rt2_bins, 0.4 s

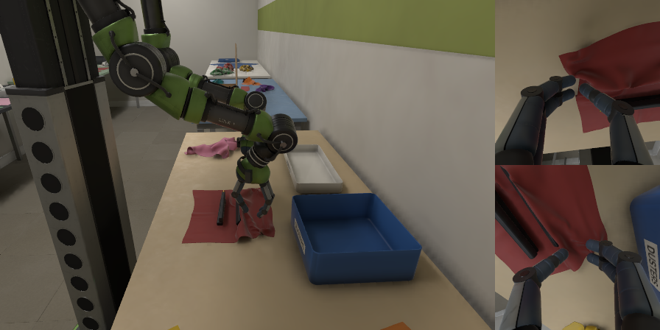R 448 -64 64, 1 0 -100, 99 -13 1, 26, tips 0 -22 146, 12 21 147, -12 21 147. L 400 144 62, 0 0 -100, -7 -100 0, 5, tips 0 11 145, 12 -11 146, -12 -11 146. Base. Camera 567 -796 524, -17 90 -40, 98 18 0

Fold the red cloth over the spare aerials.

0 114 136 130 128 128 162 203 128 128 128 128 128 128 128 128 128 114 123 130 128 128 167 234 128 128 128 128 128 128 128 128 128 128 128 128
